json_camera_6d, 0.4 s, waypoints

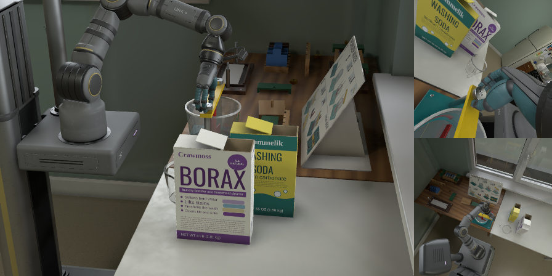R 0 -87 1716, 2 90 43, -44 39 -81, 29, tips 12 18 105, 17 60 106, 3 59 105. Base. Camera 821, -1 -91 -42
{"arm": {"position": [0.000, -0.087, 1.716], "rotation": [0.896, 0.177, -0.407, -0.443, 0.390, -0.807], "gripper": 0.029, "thumb": [0.012, 0.018, 0.105], "index": [0.017, 0.060, 0.106], "middle": [0.003, 0.059, 0.105]}, "base": [0.000, 0.000, 0.000]}

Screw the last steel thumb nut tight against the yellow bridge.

{"arm": {"position": [0.001, -0.088, 1.717], "rotation": [0.811, -0.255, 0.526, 0.585, 0.335, -0.739], "gripper": 0.031, "thumb": [0.011, 0.017, 0.104], "index": [0.017, 0.060, 0.106], "middle": [0.003, 0.059, 0.105]}, "base": [0.000, 0.000, 0.000]}
